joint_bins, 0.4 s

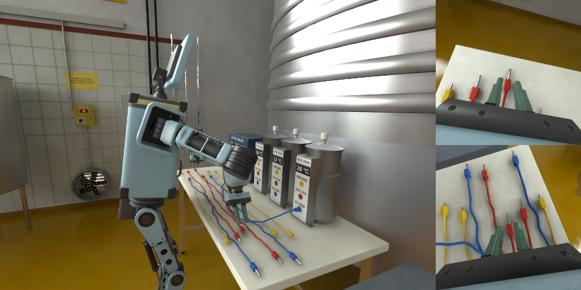R joints 78 50 -109 116 -127 100 -12, 315 -351 50, -3 -57 -82, -100 3 1, 24. L joints 92 72 -124 102 -133 74 -42, 345 569 51, 1 58 -82, 100 -2 0, 24. Torso joints 512. Base. Camera -92 -1095 546, 35 92 -18, 93 -36 1

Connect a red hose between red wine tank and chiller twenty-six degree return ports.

118 121 125 114 120 118 129 56 114 118 126 116 122 115 135 54 128 128 128 128
